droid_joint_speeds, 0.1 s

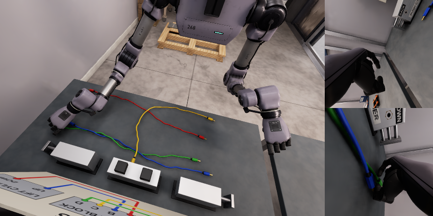R joints 10 25 62 -30 -30 18, 534 -598 4, 9 -66 -74, 99 -4 15, 12, tips 15 28 108, 23 66 109, 5 44 74, -11 40 66, -27 38 59. L joints -7 3 127 -25 -70 -16, 433 384 164, 16 59 -79, -99 8 -14, 11, tips 16 -28 109, 23 -65 109, 5 -43 74, -11 -40 66, -27 -38 60. Torso joints 531. Base. Camera 780 -50 700, -60 -8 -79, -24 97 9

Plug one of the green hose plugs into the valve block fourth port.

[0.00, 0.00, 0.00, 0.00, 0.00, 0.00, 0.88, 0.003, 0.011, -0.001, -0.006, -0.015, 0.003, 0.000, 0.000, 0.000, 0.000, 0.000, 0.000, 0.000, 0.000, 0.000, 0.00, 0.00, 0.00, 0.00, 0.00, 0.00, 0.88, 0.000, 0.000, 0.000, 0.000, 0.000, 0.000, 0.000, 0.000, 0.000, 0.000, 0.000, 0.000, 0.000, 0.000, 0.000, 0.000, 0.000, 0.000, 0.00]
